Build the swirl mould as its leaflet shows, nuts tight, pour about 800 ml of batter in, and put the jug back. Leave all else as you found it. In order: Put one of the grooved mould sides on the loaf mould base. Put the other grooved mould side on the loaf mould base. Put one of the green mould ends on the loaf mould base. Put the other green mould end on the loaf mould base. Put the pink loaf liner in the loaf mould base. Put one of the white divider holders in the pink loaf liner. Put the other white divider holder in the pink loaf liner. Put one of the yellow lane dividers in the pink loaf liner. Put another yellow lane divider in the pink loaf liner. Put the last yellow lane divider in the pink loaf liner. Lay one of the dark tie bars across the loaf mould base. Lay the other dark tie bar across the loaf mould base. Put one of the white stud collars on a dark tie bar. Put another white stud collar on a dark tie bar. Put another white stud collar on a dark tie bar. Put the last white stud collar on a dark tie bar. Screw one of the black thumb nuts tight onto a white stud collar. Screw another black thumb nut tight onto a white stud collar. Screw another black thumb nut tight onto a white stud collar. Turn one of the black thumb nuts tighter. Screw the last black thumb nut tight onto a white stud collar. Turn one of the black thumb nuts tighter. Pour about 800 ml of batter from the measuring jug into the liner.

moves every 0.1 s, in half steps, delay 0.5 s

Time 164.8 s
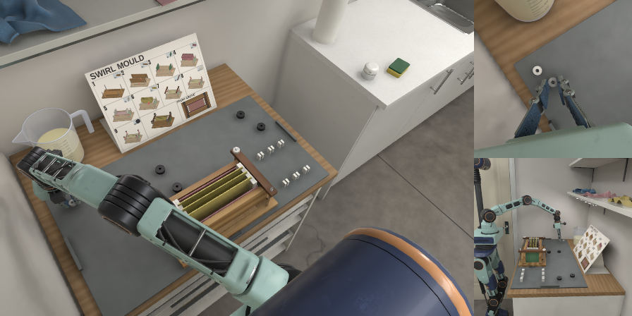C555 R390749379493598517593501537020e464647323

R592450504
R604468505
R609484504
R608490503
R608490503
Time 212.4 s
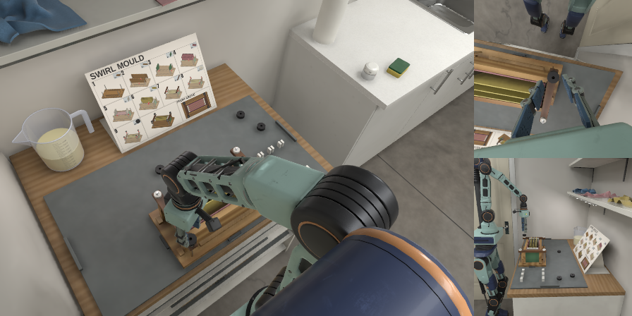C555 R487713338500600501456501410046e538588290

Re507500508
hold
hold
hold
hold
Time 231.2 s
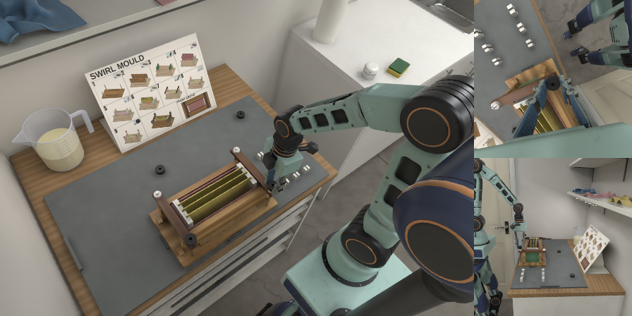C555 R546722382499600501526501403030e583589333

hold
hold
R500498500500500500500
hold
hold
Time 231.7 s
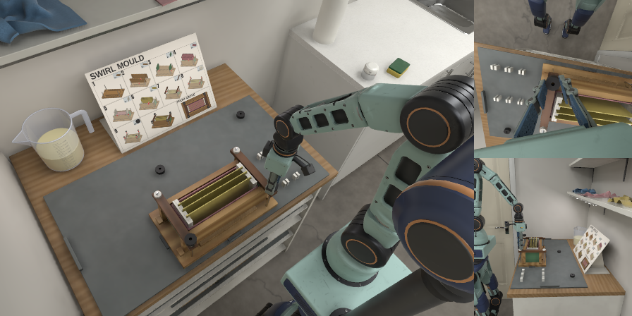C555 R546722382499600501448500414030e583589333

hold
hold
R502496501
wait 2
R502496501500484500518
R502496501500464500500
R502498501500432500500
R500502500498406499500
R498502499498394499500
R501500498500392500500
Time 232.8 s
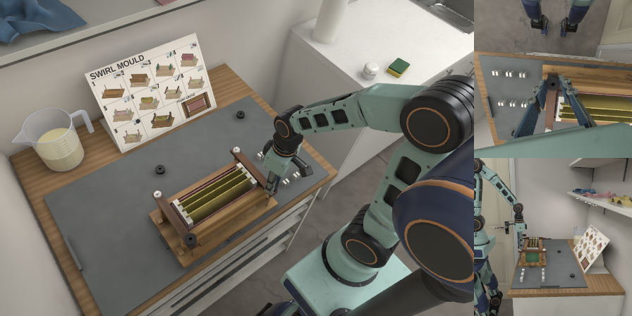C555 R546722382499600501446500416030e583589333

R501500498500392500500
R501500498500392500500
R500500500500392500500
R500500500500394500500
R500500500500392500500
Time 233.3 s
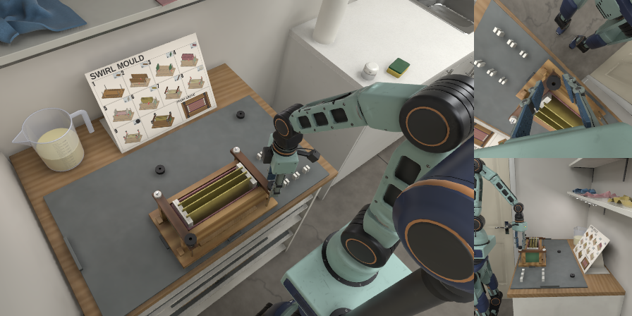C555 R546722382500600500519500402048e583589333

R500500500500390500500
R500500500500392500500
R500500500500392500500
R500500500500392500500
R500500500500392500500
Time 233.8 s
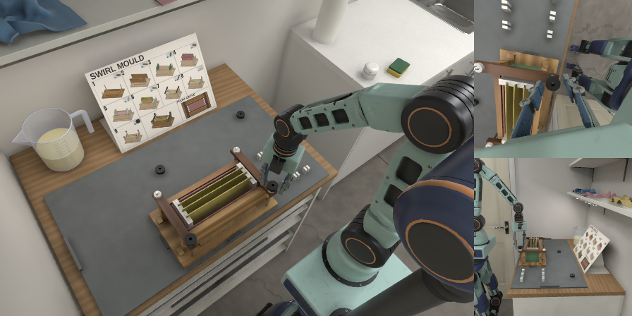C555 R546722382500600501593501464048e584589333

R500500500500392500500
R499500502500394500500
R499500502500392500500
R500500500500392500500
R501500498500394500500
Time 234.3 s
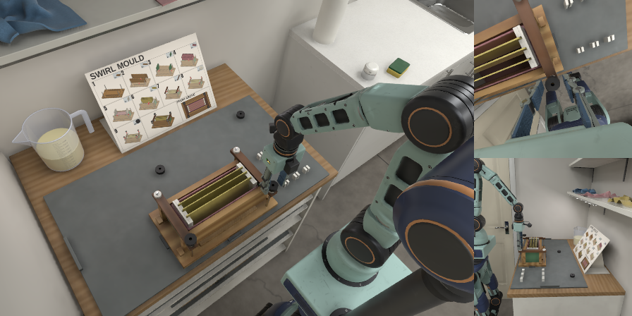C555 R546722382499600501573500568048e584589333

R500500500501392498500
R500500500501390498500
R500500500500406500460
R500500500500482500460
R500500500500558500460
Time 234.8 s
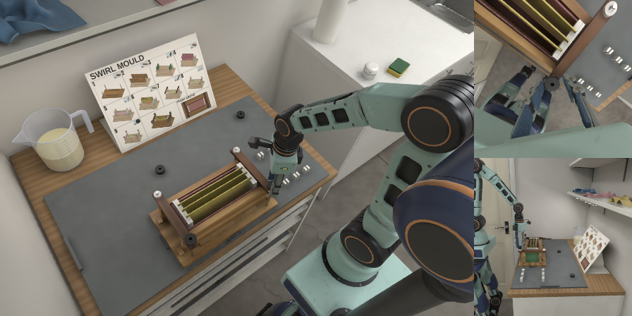C555 R546722382499600500492500600048e584589333

R500500500500594500460
R499500502500602500500
R499500502500604500500
R499498502502602501500
R499498502502602501500
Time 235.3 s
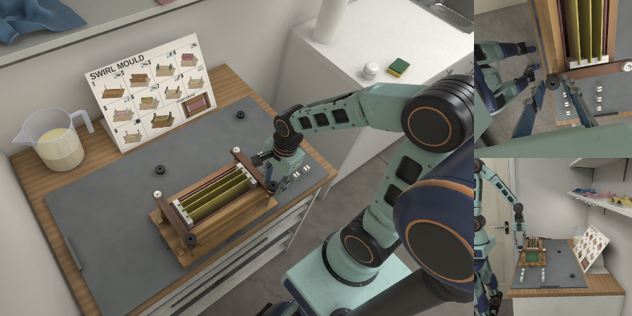C555 R546722382500600501440499580035e584589333

R499498502500604500500
R499498502500604500500
R499498502500604500500
R499498502502604501500
R500498503500604500500
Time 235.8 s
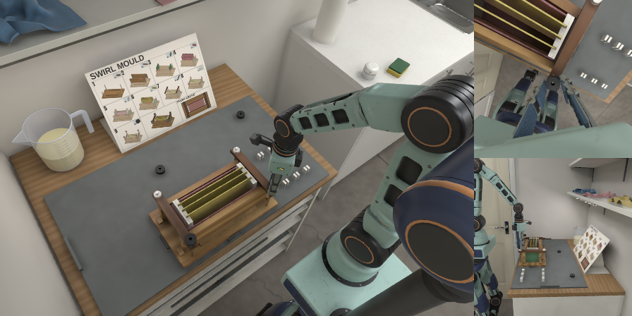C555 R546722382500600500529500596032e584589333

R500498503500604500500
R500498503501604498500
R500498503501604498500
R500498503501602498500
R500498503501602498500
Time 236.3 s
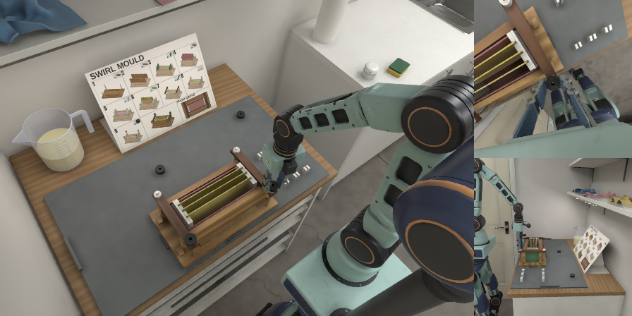C555 R546722382499600500595500530032e584589333

R500498503501604498500
R500498503501602498500
R500498503500602500500
R502498501500604500500
R502498501500604500500
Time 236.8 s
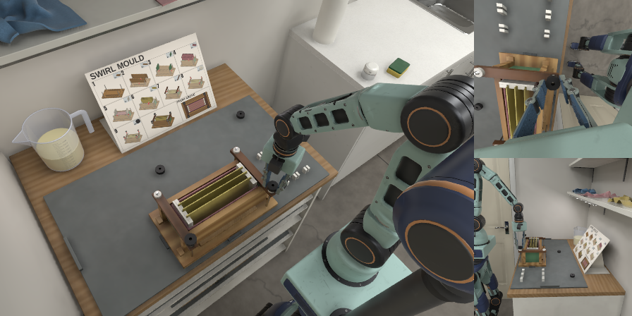C555 R546722382499600500573501432032e584589333

R502498501500604500500
R502498501500596500500
R502498501498560499500
hold
hold
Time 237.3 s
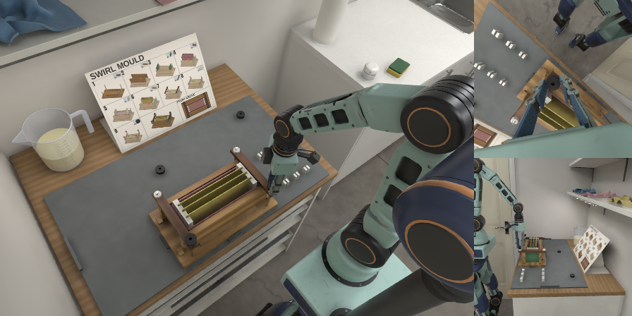C555 R546722382499600501495501400032e584589333

R502498501500500500500
hold
hold
R502498501500484500515
R502500501500464500500
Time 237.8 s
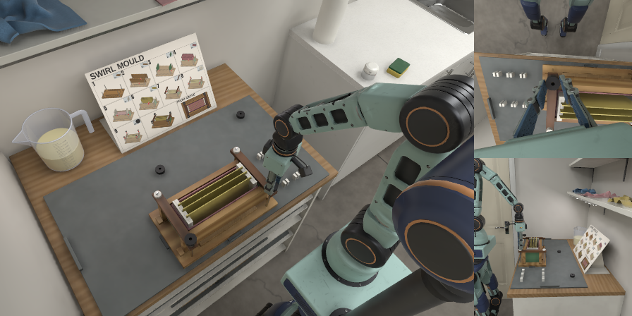C555 R546722382500600501443500418032e583589333

R501500498500432500500
R501500498500404500500
R500500500500392500500
R500500500500394500500
R498500499500392500500
R500500500500392500500
R500500500500390500500
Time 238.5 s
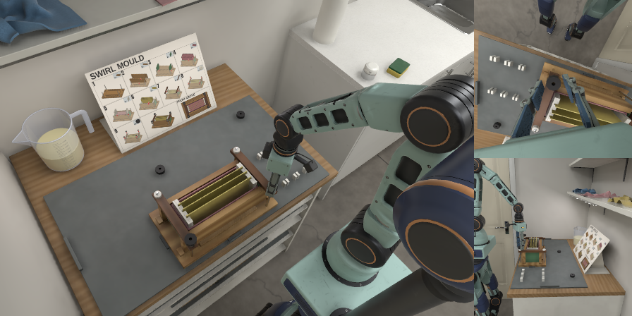C555 R546722382500600501477501403048e583589333

R500500500500388500500
R500500500500390500500
R500500500500390500500
R500500500500390500500
R500500500500390500500
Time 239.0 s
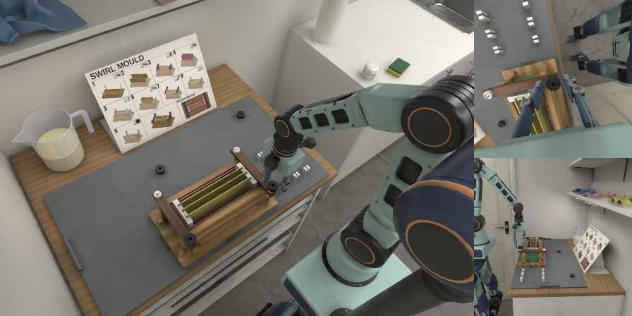C555 R546722382499600501570501428048e584589333

R500500500500390500500
R500500500500390500500
R500500500501390498500
R500500500501392498500
R500500500500390500500
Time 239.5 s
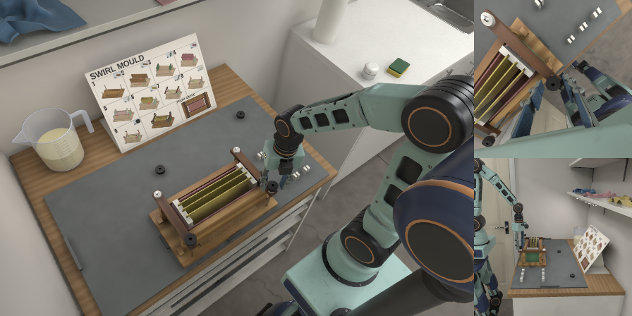C555 R546722382499600501595501532048e584589333

R500500500500392500500
R500500500500394500500
R500500500500392500500
R500500500500390500500
R500500500500408500460
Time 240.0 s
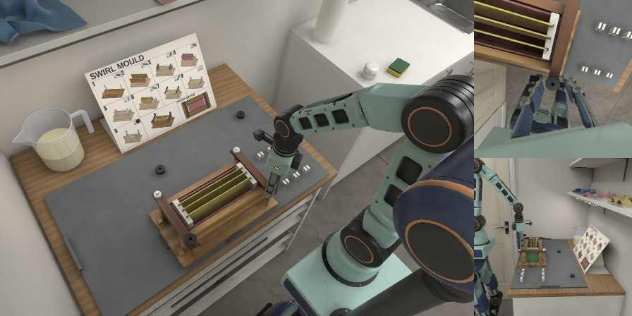C555 R546722382500600501531499595048e584589333

R500500500500478500460
R500500500500556500460
R500500500500596500465
R499500502500604500500
R499500502500604500500
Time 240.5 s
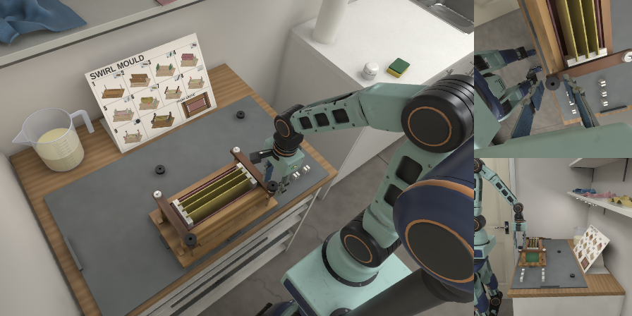C555 R546722382499600501437499578047e584589333

R499500502500604500500
R499500502500606500500
R499500502500604500500
R499500502500604500500
R499500502500602500500
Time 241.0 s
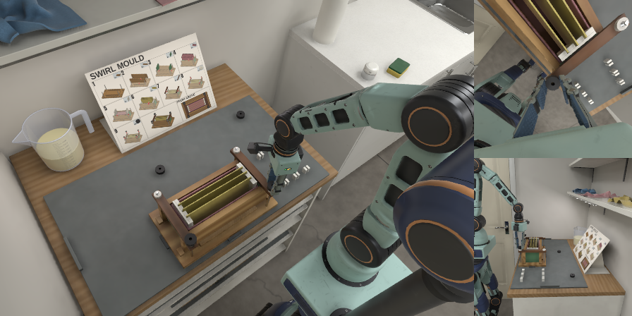C555 R546722382499600501490499600032e584589333

R499500502500604500500
R500500503500602500500
R500500503500602500500
R500500503500604500500
R500500503500604500500
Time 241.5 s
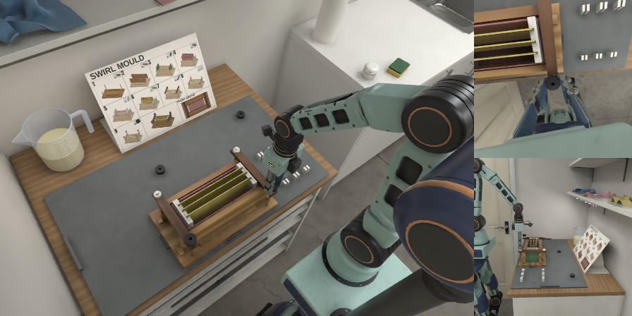C555 R546722382500600501577500564032e584589333

R500500503500604500500
R500500503500604500500
R500500503500604500500
R500498503500604500500
R500498503500604500500
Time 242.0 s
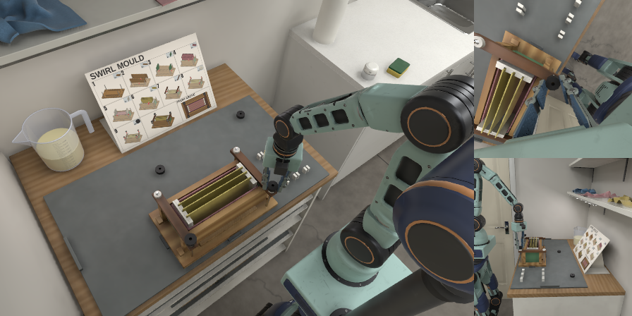C555 R546722382500600501597501474032e584589333

R502498501500604500500
R502498501500604500500
R502498501500604500500
R502498501500596500500
R502498501500560500500
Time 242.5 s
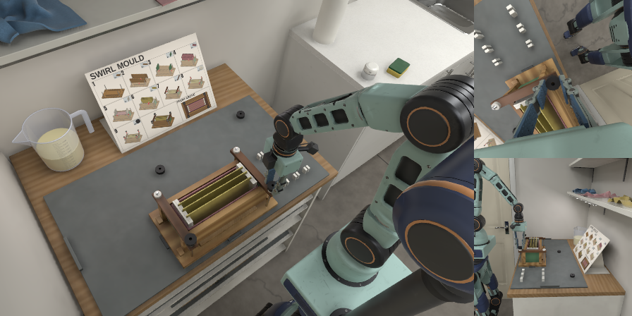C555 R546722382499600501534501406032e583589333

R502498501500524500500
hold
hold
R502498501500482500516
R502500501498462499500
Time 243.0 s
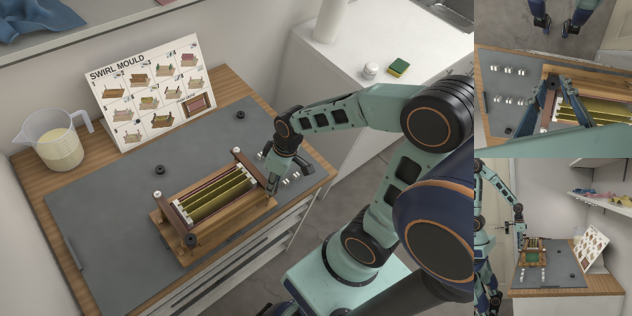C555 R546722382499600501447500415032e583589333

R500500500498432499500
R500502500500406500500
R501500498500394500500
R501500498500390500500
R500500500500390500500
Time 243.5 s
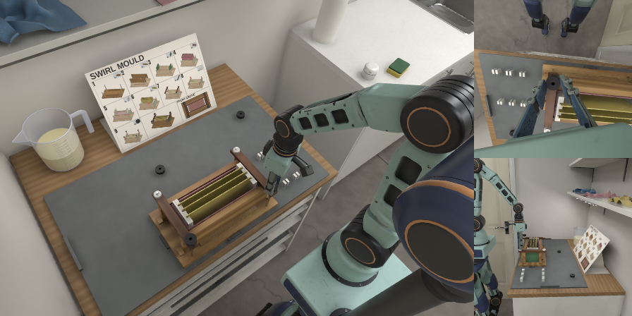C555 R546722382500600501454500411043e583589333

R500500500500390500500
R500500500500390500500
R500500500500390500500
R500500500500392500500
R500500500500392500500
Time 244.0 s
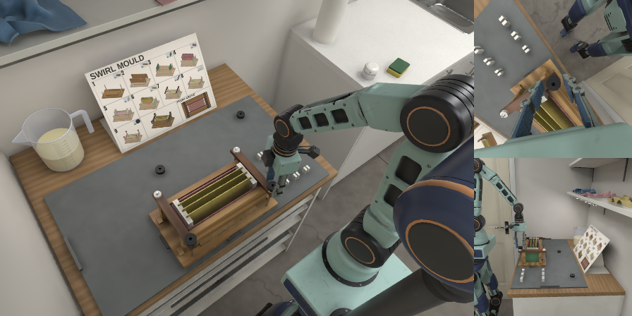C555 R546722382500600501536501407048e583589333

R500500500500390500500
R499500502500390500500
R500500500500390500500
R500500500500392500500
R500500500500392500500
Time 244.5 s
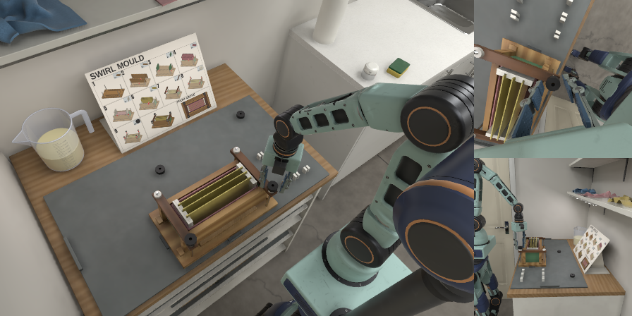C555 R546722382500600501600500492048e584589333

R500500500500394500500
R500500500500392500500
R500500500501392498500
R500500500501390498500
R500500500500392500500
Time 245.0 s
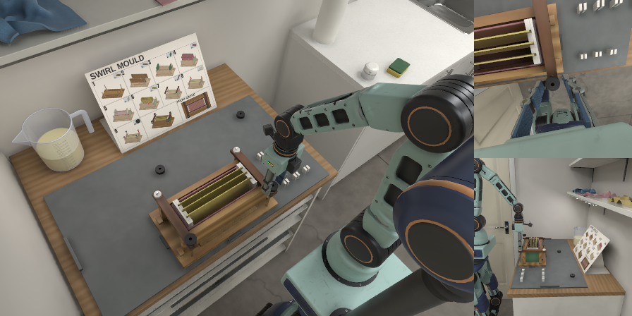C555 R546722382499600501566500575048e584589333

R500500500500392500500
R500500500500406500460
R500500500500480500460
R500500500500558500460
R500500500500596500461
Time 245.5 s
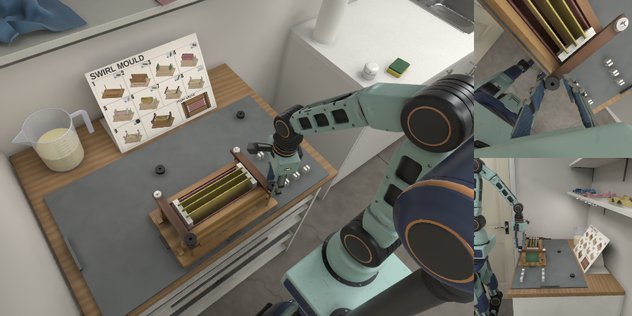C555 R546722382500600501461499592048e584589333

R499500502500604500500
R499500502500604500500
R499500502500604500500
R499500502500604500500
R499500502500602500500
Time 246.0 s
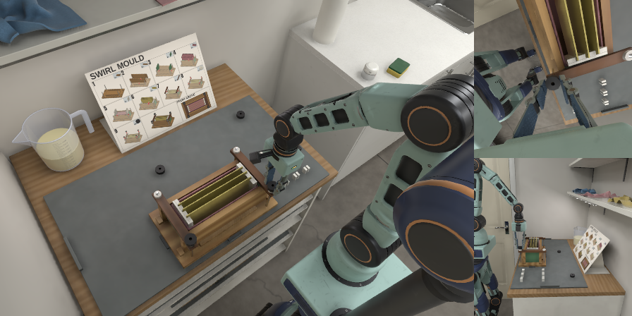C555 R546722382500600501462499593032e584589333

R499500502500604500500
R498500503500604500500
R498498503500604500500
R499498504500602500500
R499498504501602498500
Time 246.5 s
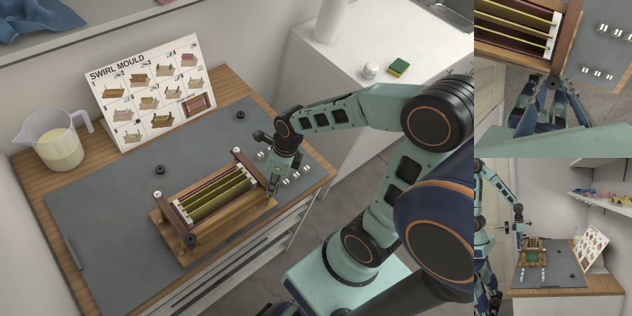C555 R546722382500600500546500589031e584589333

R500498503501602498500
R500498503501604498500
R500498503501602498500
R500498503501604498500
R500498503500604500500
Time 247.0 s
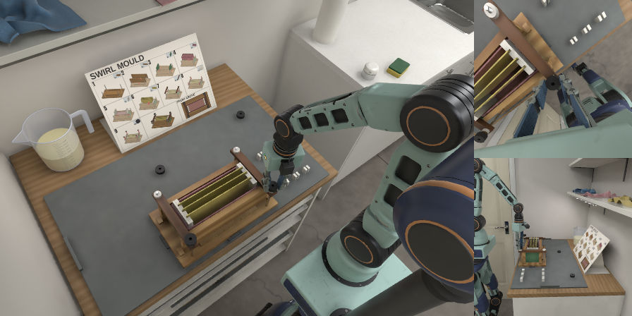C555 R546722382499600500599501512031e583589333

R500498503500602500500
R500498503500602500500
R500498503500604500500
R500498503500604500500
R502498501500604500500
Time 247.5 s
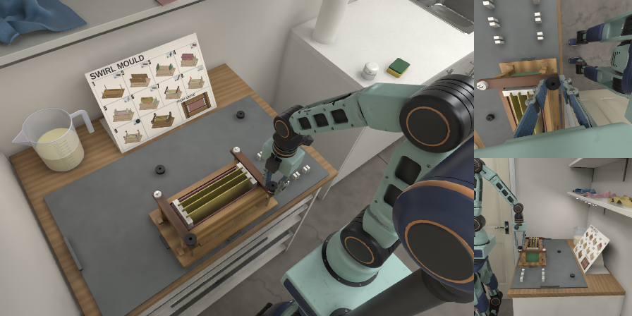C555 R546722382500600500567501425031e583589333

R502498501500596500500
R502498501500560500500
R502498501500522500500
hold
hold
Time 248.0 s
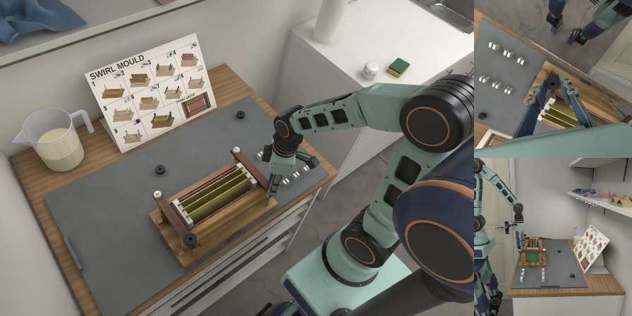C555 R546722382499600501477500403031e583589333

R502498501500498500514
hold
hold
hold
hold
